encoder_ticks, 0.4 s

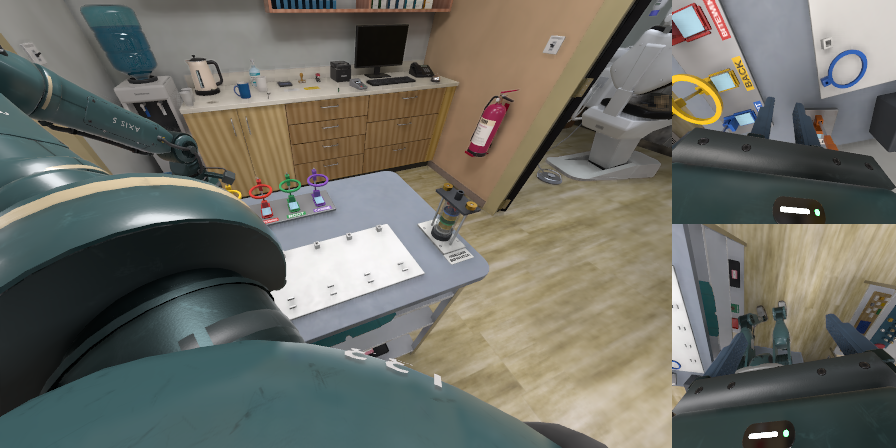R joints 134 56 -105 118 -59 98 -119, 351 -224 359, 0 0 -100, 0 -100 0, 110. L joints 30 126 -79 104 -61 46 -83, 152 618 126, -1 0 -100, -80 -60 0, 27. Torso joints 433. Base. Head 46 44. Camera 86 59 545, 50 52 -69, 72 -69 0
3567,2680,850,3386,1377,3162,692,110,2393,3484,1153,3236,1349,2577,1105,27,433,0,0,2048,2577,2548

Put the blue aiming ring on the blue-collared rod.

3567,2680,850,3385,1376,3161,692,110,2271,3506,1079,3376,1331,2355,1507,28,433,0,0,2048,2576,2548
